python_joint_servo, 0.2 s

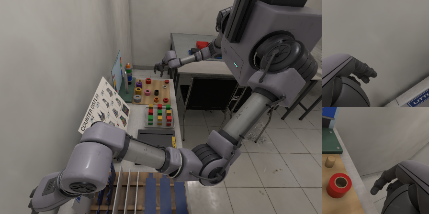R joints -24 43 94 3 -53 78, 340 -586 916, 2 2 -100, 58 -82 0, 36, tips 15 11 124, 24 81 126, 5 44 74, -11 40 66, -27 38 59. L joints 33 27 88 29 -84 -1, 615 441 1146, 0 -2 -100, -100 1 0, 96, tips 15 12 123, 26 -105 124, 5 -106 125, -16 -106 122, -40 -102 103. Torso joints 625. Base. Camera 402 605 1633, -7 -73 -68, -100 3 7
right.servo_j([-0.419, 0.754, 1.643, 0.060, -0.923, 1.356])
right.gripper.move(0.036)
right.move_thumb(0.015, 0.011, 0.124)
right.move_index(0.024, 0.081, 0.126)
right.move_middle(0.005, 0.044, 0.074)
right.move_ring(-0.011, 0.040, 0.066)
right.move_little(-0.027, 0.038, 0.059)
left.servo_j([0.575, 0.474, 1.532, 0.500, -1.463, -0.012])
left.gripper.move(0.096)
left.move_thumb(0.015, 0.012, 0.123)
left.move_index(0.026, -0.105, 0.124)
left.move_middle(0.005, -0.106, 0.125)
left.move_ring(-0.016, -0.106, 0.122)
left.move_little(-0.040, -0.102, 0.103)
torso.move(0.625)
base.move(0.000, 0.000, 0.000)

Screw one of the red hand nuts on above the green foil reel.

right.servo_j([-0.557, 0.758, 1.623, -0.032, -0.818, 1.490])
right.move_thumb(0.016, 0.011, 0.124)
left.servo_j([0.576, 0.473, 1.532, 0.498, -1.462, -0.013])
